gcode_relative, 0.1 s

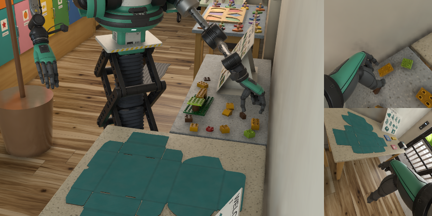R 330 -461 211, 0 0 -100, 100 0 0, 96, tips 15 -12 123, 21 106 124, 4 106 125, -13 107 122, -28 104 102. L 638 270 72, 0 -2 -100, -61 -79 1, 32, tips 15 -14 124, 15 -80 126, 6 -43 74, -10 -40 66, -22 -39 59. Base. Camera 1891 -763 843, -81 40 -44, 44 90 2

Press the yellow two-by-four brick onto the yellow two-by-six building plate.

T2 G91 G1 X2.9 Y2.3 Z-6.4 A0.0 B0.0 C0.0 S35.7
